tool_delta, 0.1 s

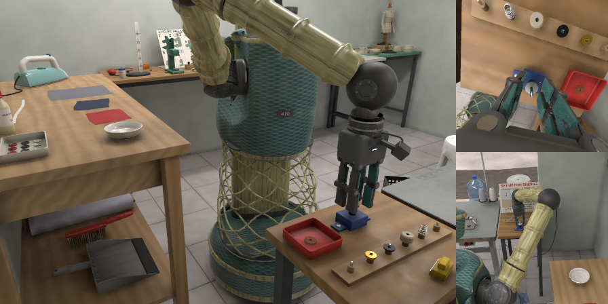R 258 357 618, 0 100 0, -88 0 -48, 33. Base. Camera 420, 0 38 93, 100 1 0

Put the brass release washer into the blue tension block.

R500500498500500500500 B500500500
